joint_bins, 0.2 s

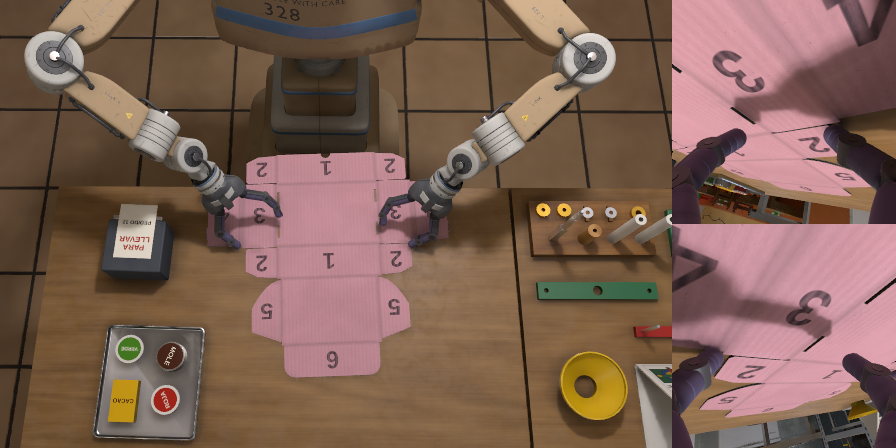R joints 94 38 -120 106 -24 -12 29, 461 -123 829, 36 51 -78, -57 79 25, 95, tips 0 -56 146, 0 55 147. L joints 80 50 -98 105 -37 -10 17, 463 180 825, 37 -49 -79, 54 80 -25, 61, tips 0 40 146, 0 -38 147. Torso joints 454. Base. Camera 859 46 2103, -31 0 -95, -1 100 0

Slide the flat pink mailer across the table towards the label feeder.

133 147 119 147 133 124 121 192 128 128 128 128 128 128 126 124 128 144 127 111 139 117 128 128 128 128 128 128 128 128 128 128
